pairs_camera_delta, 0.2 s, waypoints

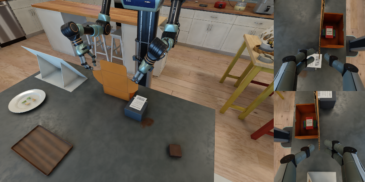R -295 -167 845, 36 77 52, -38 63 -67, 25, tips 0 -21 145, 12 21 146, -12 20 147. L 0 -75 761, -41 53 74, 39 -63 67, 25, tips 0 21 145, 12 -20 147, -12 -20 147. Base. Camera 1469, 3 -72 -69

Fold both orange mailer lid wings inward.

R: position x=+10 y=+16 z=+14 rotation rx=-0.3 ry=+0.6 rz=+0.1 grip=+1 thumb thumb_x=+0 thumb_y=+0 thumb_z=-1 index index_x=+0 index_y=-1 index_z=+1 middle middle_x=+0 middle_y=+0 middle_z=+0 | L: position x=-9 y=+12 z=+17 rotation rx=+0.0 ry=+0.4 rz=+0.3 grip=-1 thumb thumb_x=+0 thumb_y=+1 thumb_z=+0 index index_x=+0 index_y=+0 index_z=+0 middle middle_x=+0 middle_y=+0 middle_z=+0 | base forward=+0 left=+0 turn_left=+0.0
